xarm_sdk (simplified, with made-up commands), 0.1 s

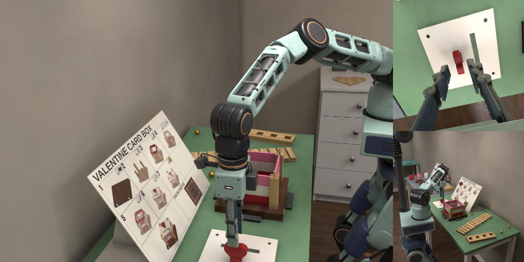R 347 572 920, -1 -1 -100, 13 -99 0, 37. Base. Camera 125 1183 1464, 41 -82 -40, -90 -42 -6
arm.set_servo_cartesian([347.1, 572.5, 919.6, 179.8, 0.4, 7.5])
arm.set_gripper_position(225)
base.move(0.0, 0.0, 0.0)

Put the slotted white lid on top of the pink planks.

arm.set_servo_cartesian([346.0, 572.3, 897.7, 180.1, 0.1, 7.0])
base.move(-0.2, 0.1, 0.0)
